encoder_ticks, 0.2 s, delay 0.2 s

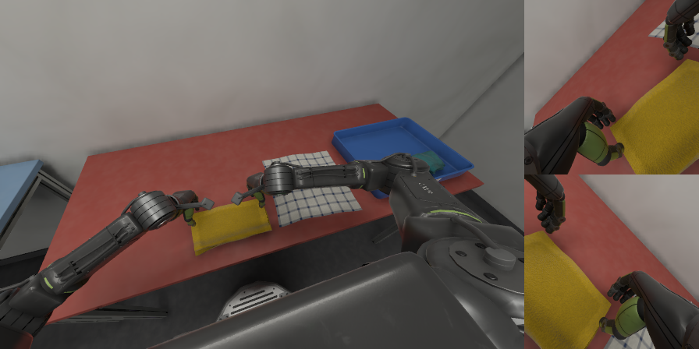R joints 57 42 -81 124 32 -80 70, 407 -102 69, -8 -1 -100, 98 19 -8, 40, tips 15 19 124, 21 74 125, 4 74 125, -12 75 121, -28 77 109. L joints 39 38 -60 124 27 -89 58, 409 113 69, -9 2 -100, -98 15 9, 40, tips 15 -19 124, 21 -74 125, 4 -74 125, -12 -75 122, -28 -77 109. Torso joints 467. Base. Camera 95 -22 610, 59 -18 -78, -30 -96 0
2693,2530,1129,3458,2412,1137,2846,40,15,19,124,21,74,125,4,74,125,-12,75,121,-28,77,109,2494,2484,1367,3457,2354,1037,2704,40,15,-19,124,21,-74,125,4,-74,125,-12,-75,122,-28,-77,109,467,0,0,2048

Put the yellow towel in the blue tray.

2676,2517,1123,3420,2390,1158,2847,40,15,19,125,21,74,125,4,75,125,-13,74,121,-28,76,109,2486,2481,1359,3414,2347,1084,2678,41,15,-19,124,21,-74,125,4,-74,125,-12,-75,122,-28,-77,109,467,0,0,2048
